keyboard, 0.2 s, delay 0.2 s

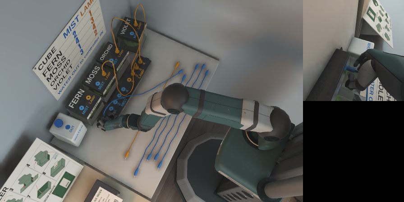R -210 1304 435, -55 47 69, -80 -8 -60, 16, tips 17 25 107, 17 68 108, 7 44 74. Base. Camera 1361, 1 93 37, 100 -2 0

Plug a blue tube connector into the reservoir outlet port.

> d25 r21 s28 q2 x4 thumb 1 1 0 index 1 -1 0 middle 0 0 -1
